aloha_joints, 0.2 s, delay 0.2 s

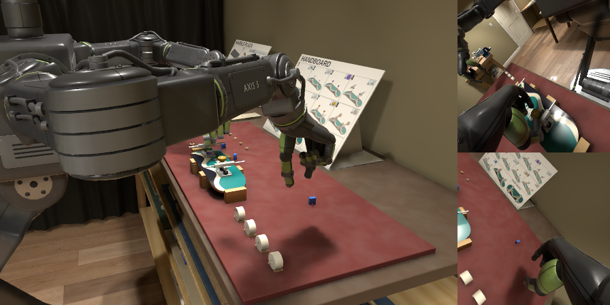R joints 115 73 -112 115 82 -54 25, 472 -295 131, -1 0 -100, 94 35 0, 22, tips 15 21 124, 16 73 125, 6 43 74, -10 40 66, -21 39 60. L joints 92 38 -96 100 122 -63 -60, 405 59 81, 0 0 -100, 38 92 0, 13, tips 18 -27 106, 18 -67 108, 6 -43 74, -10 -40 66, -21 -39 59. Torso joints 399. Base. Camera 136 -851 425, 31 88 -36, 94 -34 -1
[1.601, 0.663, -1.674, 1.744, 2.128, -1.105, -1.041, 0.13, 0.018, -0.027, 0.106, 0.018, -0.067, 0.108, 0.006, -0.043, 0.074, -0.010, -0.040, 0.066, -0.021, -0.039, 0.059, 1.999, 1.282, -1.963, 2.007, 1.435, -0.939, 0.434, 0.23, 0.015, 0.021, 0.124, 0.016, 0.073, 0.125, 0.006, 0.043, 0.074, -0.010, 0.040, 0.066, -0.021, 0.039, 0.060, 0.399, 0.000, 0.000, 0.000]

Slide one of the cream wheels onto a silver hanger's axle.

[1.653, 0.749, -1.666, 1.797, 2.121, -1.085, -0.921, 0.14, 0.018, -0.027, 0.106, 0.018, -0.067, 0.108, 0.006, -0.044, 0.074, -0.010, -0.040, 0.066, -0.021, -0.039, 0.060, 1.993, 1.292, -1.964, 2.003, 1.455, -0.928, 0.388, 0.23, 0.015, 0.021, 0.124, 0.015, 0.073, 0.125, 0.006, 0.043, 0.074, -0.010, 0.041, 0.066, -0.021, 0.039, 0.060, 0.401, 0.000, 0.000, 0.000]
